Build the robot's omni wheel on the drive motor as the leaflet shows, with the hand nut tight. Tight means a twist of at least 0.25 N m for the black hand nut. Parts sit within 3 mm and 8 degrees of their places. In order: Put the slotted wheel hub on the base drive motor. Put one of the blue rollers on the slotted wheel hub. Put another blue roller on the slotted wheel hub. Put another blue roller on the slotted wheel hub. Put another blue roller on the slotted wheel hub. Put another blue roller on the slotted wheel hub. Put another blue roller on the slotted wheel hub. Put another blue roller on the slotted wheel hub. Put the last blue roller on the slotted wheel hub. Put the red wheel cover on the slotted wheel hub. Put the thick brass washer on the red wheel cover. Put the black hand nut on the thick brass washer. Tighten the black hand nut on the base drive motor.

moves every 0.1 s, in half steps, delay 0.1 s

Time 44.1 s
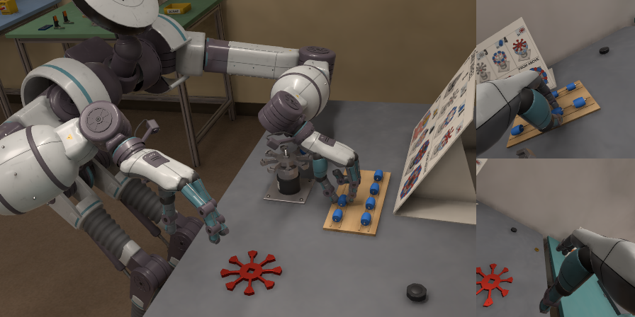C530 R458654453521594474573467440119t521486652i530630654m506630655e319644457 L538698526511598485406515530005t522461653i524425655m509446588e539664653

L497450505501506498500m500500496
L495448508503516495500t501491498m500500496
L491452511504524493500
L491450511504530490500m500500496
L490454515504534490500e506464544
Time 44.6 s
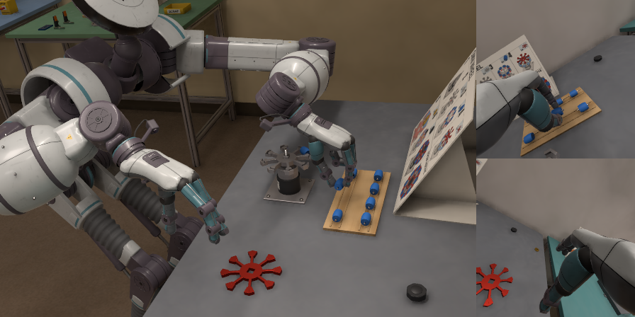C530 R458654453521594474573467440119t521486652i530630654m506630655e319644457 L536685528514598486413519545005t521461653i524425655m509446582e540656657

L489458517504534490500
L487460520503534492500m500499498
L486464519503536492500
L486468522503536492500
L485472524502536494500
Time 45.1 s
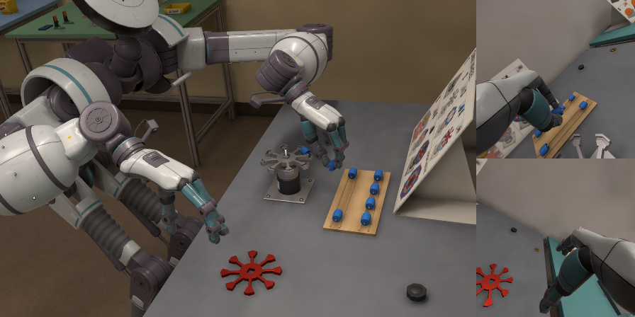C530 R458654453521594474573467440119t521486652i530630654m506630655e319644457 L533675533518597484434524571006t521461653i524425655m509445579e541649670

L483474527500536496500e493482560
L483476527500536496500e491482558
L482480529502536497500e491484556
L481486530502536497500e489488552
L481490530504534498500
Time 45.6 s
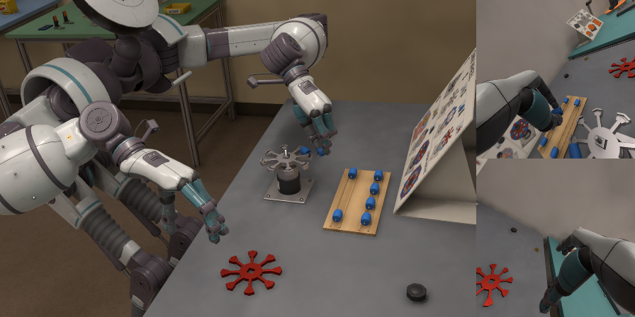C530 R458654453521594474573467440119t521486652i530630654m506630655e319644457 L528669541517596480465525590006t521461653i524425655m509445579e538645684

L480492532506536499500
L480494532506536499500
L479496534506536499500t502491498m500499500
L479500534506536499500
L479502534507534500500
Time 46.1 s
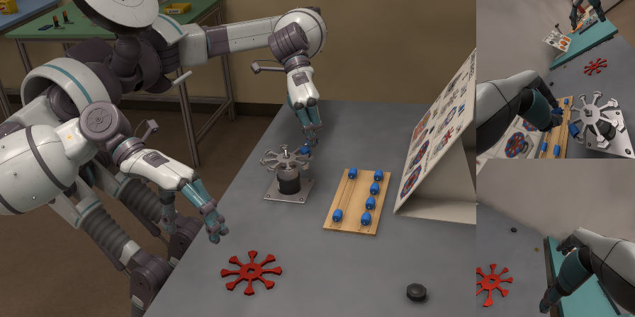C530 R458654453521594474573467440119t521486652i530630654m506630655e319644457 L522667549514597479494522597006t521461653i524425655m509444579e535643695

L476504534508534498500e491486530
L475504536508536498500e491490525
L474506538508536498500e492498521
L474510541510532499500
L475516536508526498500
